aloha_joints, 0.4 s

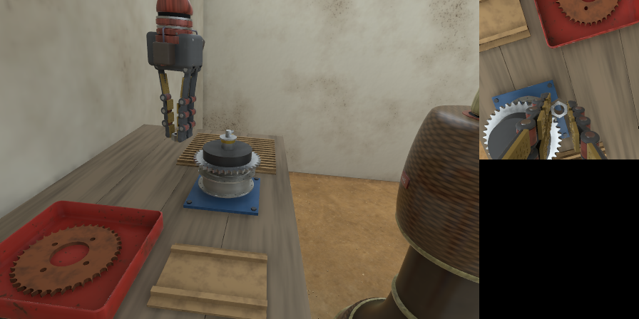R joints -20 41 22 60 1 57 -67, 729 261 181, 0 1 -100, 100 -6 0, 21. Torso joints 290. Camera 465 744 356, 23 -89 -40, -96 -28 6
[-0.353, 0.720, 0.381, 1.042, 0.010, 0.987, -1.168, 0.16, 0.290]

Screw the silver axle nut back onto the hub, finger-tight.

[-0.293, 0.456, 0.478, 1.306, 0.004, 0.897, -1.712, 0.13, 0.290]
